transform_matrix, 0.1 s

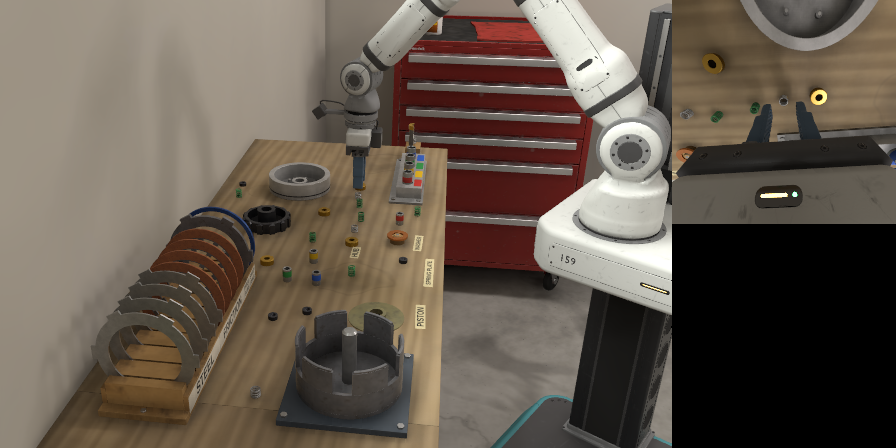R 192 -511 45, 0 -1 -100, -84 -54 0, 31. Base. Camera 1360 407 666, -69 -58 -44, -64 76 0
matrix: 0.536 -0.844 0.002 0.192 -0.844 -0.536 -0.009 -0.511 0.009 0.004 -1.000 0.045; gripper: 0.031
base: 0.000 0.000 0.000

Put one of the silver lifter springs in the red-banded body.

matrix: 0.536 -0.844 0.003 0.192 -0.844 -0.536 -0.010 -0.511 0.010 0.003 -1.000 0.041
